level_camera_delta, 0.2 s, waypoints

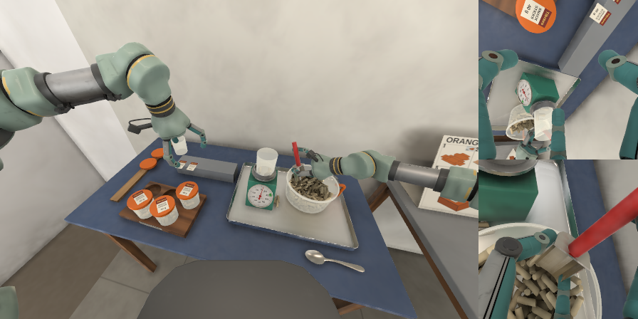R 238 462 485, -56 60 56, 69 -3 72, 89, tips 0 -11 147, 68 41 144, -54 42 145. L -171 299 405, 6 96 26, -71 -14 69, 97, tips 0 56 147, 49 -28 147, -49 -28 147. Base. Head 0 40. Camera 1367, 0 65 76, 100 0 0

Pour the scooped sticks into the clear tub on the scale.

R507527491501500501485t500522486i498490502m505479502 L500499499500500500501t500501500i501500500m500500500 B500500500 E500500
